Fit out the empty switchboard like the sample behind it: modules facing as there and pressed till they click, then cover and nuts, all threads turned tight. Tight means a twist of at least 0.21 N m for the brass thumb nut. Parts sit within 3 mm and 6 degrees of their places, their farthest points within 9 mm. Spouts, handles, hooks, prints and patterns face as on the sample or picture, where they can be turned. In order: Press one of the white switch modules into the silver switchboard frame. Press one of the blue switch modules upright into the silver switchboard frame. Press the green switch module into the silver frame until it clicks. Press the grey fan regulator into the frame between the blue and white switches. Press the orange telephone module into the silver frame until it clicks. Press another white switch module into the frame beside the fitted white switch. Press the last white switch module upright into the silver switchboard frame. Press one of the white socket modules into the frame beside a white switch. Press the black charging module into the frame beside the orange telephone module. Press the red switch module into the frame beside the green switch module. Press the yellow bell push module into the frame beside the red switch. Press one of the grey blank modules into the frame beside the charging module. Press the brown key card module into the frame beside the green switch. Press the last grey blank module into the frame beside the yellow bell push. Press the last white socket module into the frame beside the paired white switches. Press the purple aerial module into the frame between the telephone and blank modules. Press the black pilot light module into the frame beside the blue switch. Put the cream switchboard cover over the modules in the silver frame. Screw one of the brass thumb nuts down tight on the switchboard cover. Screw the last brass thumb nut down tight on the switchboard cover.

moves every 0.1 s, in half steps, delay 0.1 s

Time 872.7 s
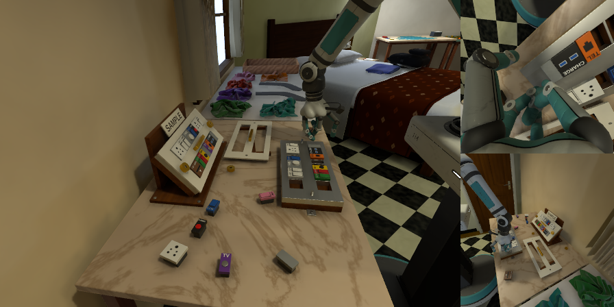C530 R579606467516599496404516522046t500441646i480507590m510513648r488514647l514504617e610466419

R514510632507528514500
R515518628507528514500
R513522611507524512500
R509522588506518508500
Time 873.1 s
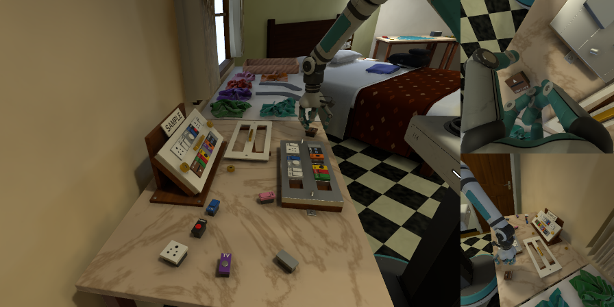C530 R581609495505600497410506542046t500441646i480507590m510513648r488514647l514504617e613475433

R505516551505512505500
R502510521
R501502504
R500500500502500501500
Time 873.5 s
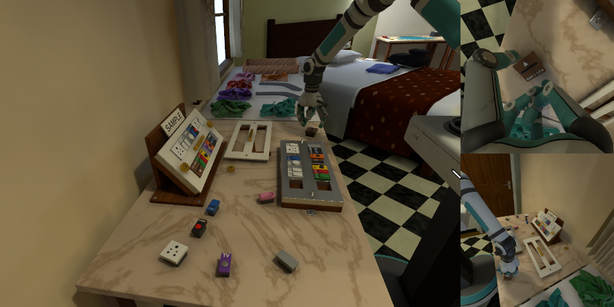C530 R582613509500600499414501551046t500441646i480507590m510513648r488514647l514504617e614482440

R501498498
hold
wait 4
R501496496
hold
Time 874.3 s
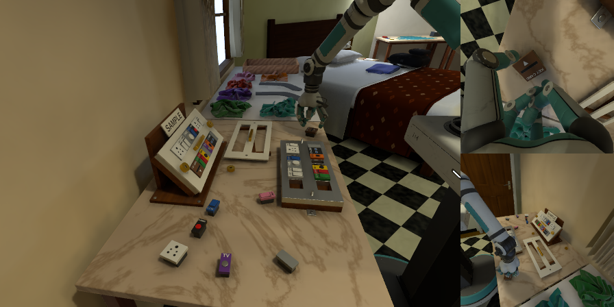C530 R582613509500600500414500551046t500441646i480507590m510513648r488514647l514504617e614482440

hold
hold
R502514499l502501497
R502528499500502500500
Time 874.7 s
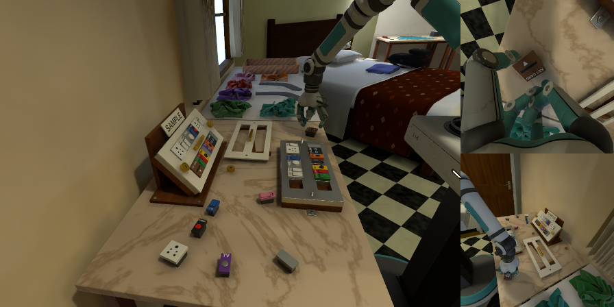C530 R582613509500600500414500551046t500441646i480507590m510513648r488514647l514504617e614482440

R502528501
R502518499
R502508499
hold
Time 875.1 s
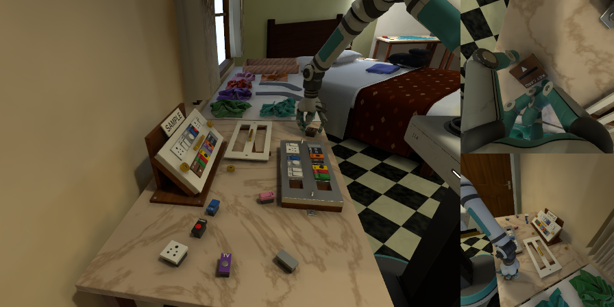C530 R582619509500600500414500552046t500441646i480507590m510513648r488514647l514504617e613485442

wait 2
Rt500506500m498499499r502499500
hold
Rt500506500r502499500
Rt500505500r502498499
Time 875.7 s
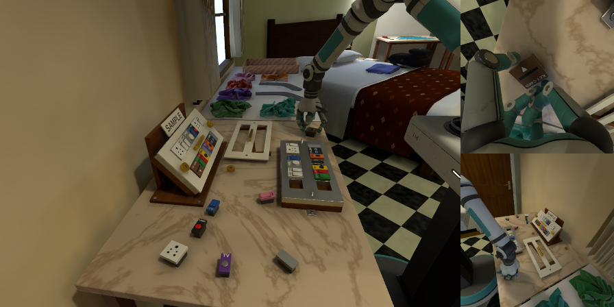C530 R582619509500600500414500552042t500445646i480507590m509512647r489514647l514504617e613485443

Rt500505500
Rt500505500
Rt500505500r501499500
Rt500506500
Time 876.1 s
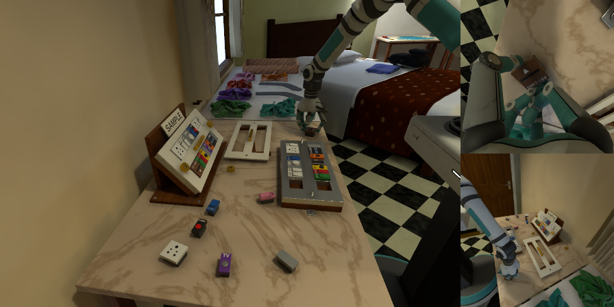C530 R582619509500600500414500552036t500451647i480507590m508512647r491512647l514504617e613485443

Rt500507499m501499499
Rr501497499
Rt500507499m501498499
Rm501496499r501495498
